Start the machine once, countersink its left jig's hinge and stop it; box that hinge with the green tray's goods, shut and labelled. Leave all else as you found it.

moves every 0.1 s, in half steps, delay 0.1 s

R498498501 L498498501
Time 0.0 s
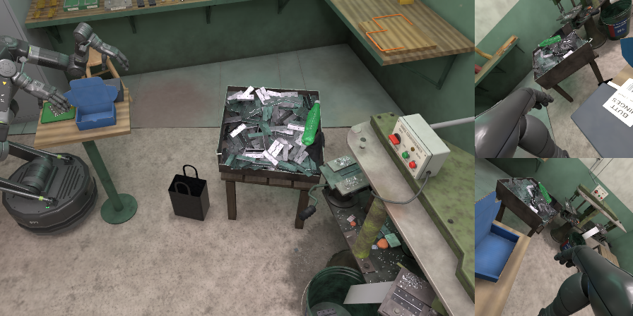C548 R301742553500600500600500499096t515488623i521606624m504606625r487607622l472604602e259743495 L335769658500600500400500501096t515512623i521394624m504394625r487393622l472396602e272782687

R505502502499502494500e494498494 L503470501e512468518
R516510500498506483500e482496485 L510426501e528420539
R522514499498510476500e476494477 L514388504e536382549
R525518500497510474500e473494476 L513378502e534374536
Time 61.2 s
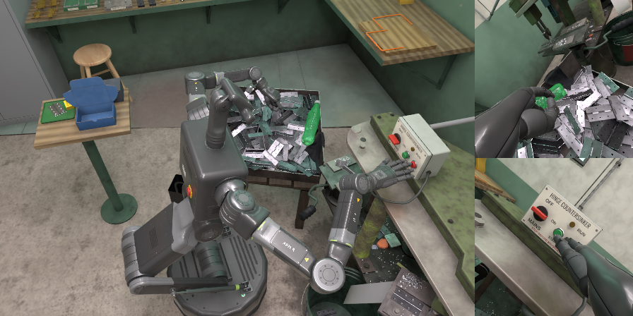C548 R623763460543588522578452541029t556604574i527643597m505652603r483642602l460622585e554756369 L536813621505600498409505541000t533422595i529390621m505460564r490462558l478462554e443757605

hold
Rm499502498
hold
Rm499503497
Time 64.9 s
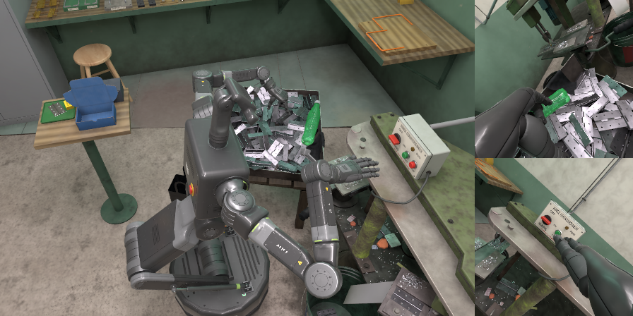C548 R588748449532594513586466537030t556604574i527643597m505653602r483642602l460622585e548745361 L553813618505600498413505548070t515512623i515398625m506456575r490460566l478461559e463757611

B538514428
B541514423
B542514421
B541514424
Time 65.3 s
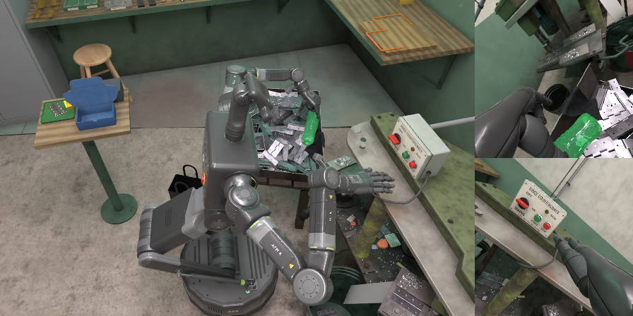C548 R595748433534594506592466519030t556604574i527643597m505653602r483642602l460622585e537745355 L596813606504600497424505565070t515512623i515398625m506456575r490460566l478461560e508757617

B537513430
B533512437
B528510447
B521508460
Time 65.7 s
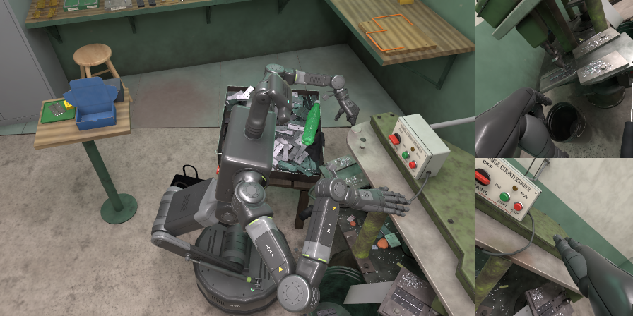C548 R599749417534594499594466500030t556604574i527643597m505653602r483642602l460622585e527745351 L633814586503600496439505579070t515512623i515398625m506456575r490460566l478461560e546756614

B513505475
hold
hold
hold
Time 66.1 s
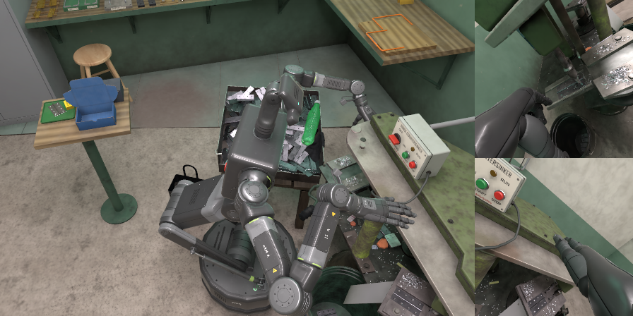C548 R600749411534594497594466494030t556604574i527643597m505653602r483642602l460622585e524745350 L644813578503600496444505582070t515512623i515398625m506456575r490460566l478461560e555756613

hold
hold
hold
hold
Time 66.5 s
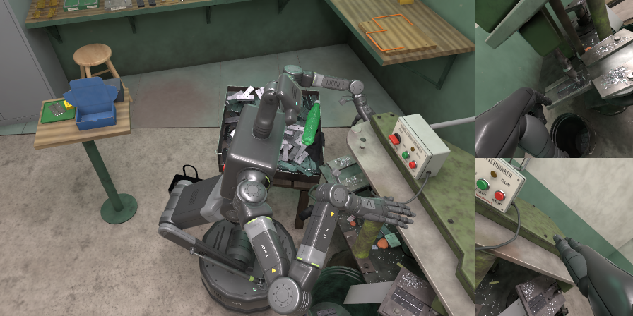C548 R600749411534594497594466495030t556604574i527643597m505653602r483642602l460622585e525745351 L643813578503600496443505582070t515512623i515398625m506456575r490460566l478461560e555757612

hold
hold
R499502498 L499500498
R501514497e519538506 L499514498e501530497
R501532497501500502500e535574510 L499532498501500502500e499560494
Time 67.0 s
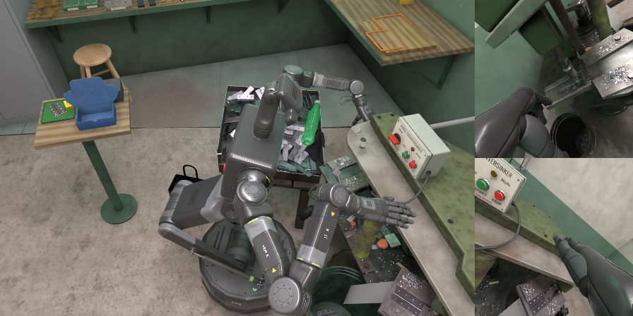C548 R600749411534594497594466495030t556604574i527643597m505653602r483642602l460622585e525747351 L643814578503600496443505582070t515512623i515398625m506456575r490460566l478461560e555758612

R502544499e548596512 L496544497e499584494
R501534497e546584513 L502532499e498584492
R495516498499500498500e537560514 L499514498499500498500e496576489
Re524532510 Le498550488
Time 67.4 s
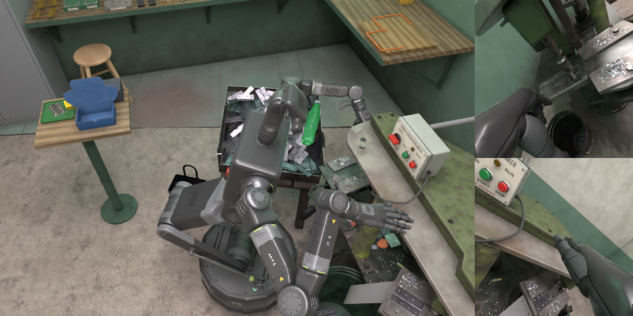C548 R600757411533594498594467494030t556604574i527643597m505653602r483642602l460622585e534763353 L644822578502600496443505582070t515512623i515398625m506456575r490460566l478461560e555774611

L496492500
hold
R499500498
hold
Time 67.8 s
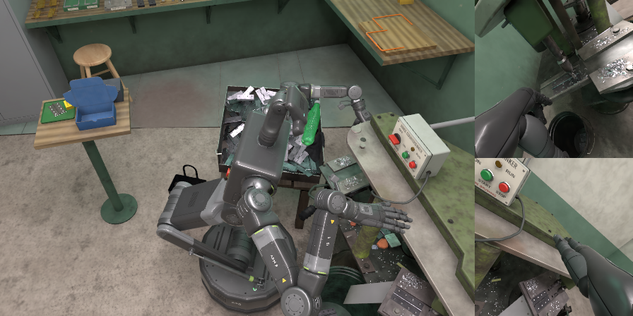C548 R599756411534594497594466495030t556604574i527643597m505653602r483642602l460622585e535765354 L643821578503600496443505582070t515512623i515398625m506456575r490460566l478461560e554776610

hold
hold
hold
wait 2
L516506471500508500500t500491501i500504500
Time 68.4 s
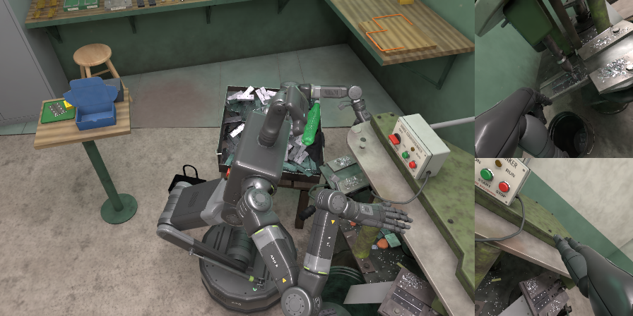C548 R600756411534594497594466495030t556604574i527643597m505653602r483642602l460622585e535765354 L643821578503600496443505582069t515512623i515398625m506456575r490460566l478461560e554777610

L534514442500516500500t500485501i500510500
L547520419500520500500t500486499i500510500
L548520421502520499500t500489493i500507497
L541518425502516499500t500488486i500508489
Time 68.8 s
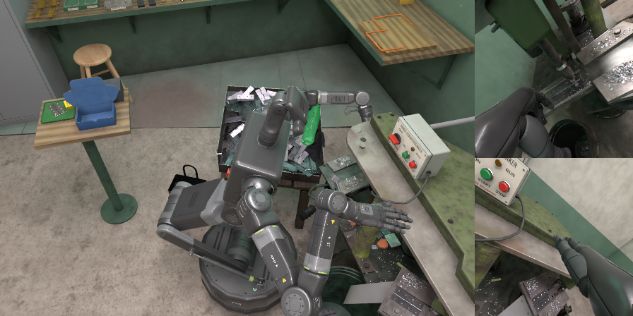C548 R600756411534594497594466495030t556604574i527643597m505653602r483642602l460622585e535765354 L651825565502600496453505588046t515495622i515411625m506456575r490460566l478461560e566784602

L534518433500512500500t501489485i501511482
L524518441t501490490i501510486
L521518447499502498500t501488495i501510493
L516518450i501510499
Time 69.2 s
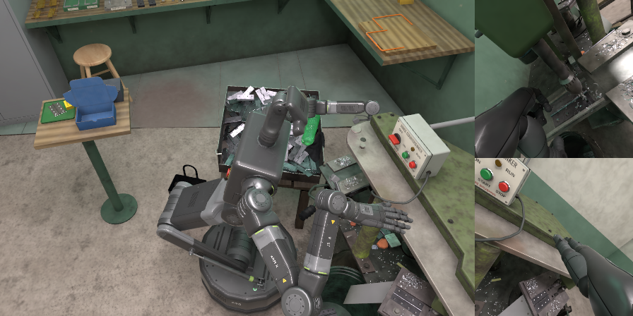C548 R600756411534594497594466495030t556604574i527643597m505653602r483642602l460622585e535764354 L657829553501600495458505591024t516480607i516425608m506456575r490460566l478461560e574789594

L515516453t501494500i501505500
L509510467t500498499i500503498m500500498r500499499l501500499
L504502486t499505500i500502500m500500499r500499500l501500500
Lt500500499i500504501
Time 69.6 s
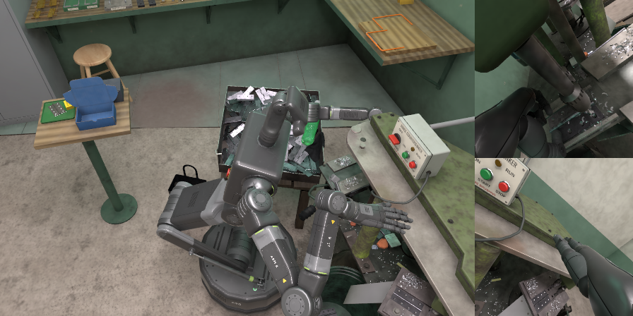C548 R600756411534594497594466495030t556604574i527643597m505653602r483642602l460622585e535764354 L659831547502600495458505591017t517475606i517432607m506456573r491460565l479461559e576791590

Lt500498500i500503501m500500501
Lt501496500
Li500502499
Lt501493498i502509496m500500498r499500498l500500499
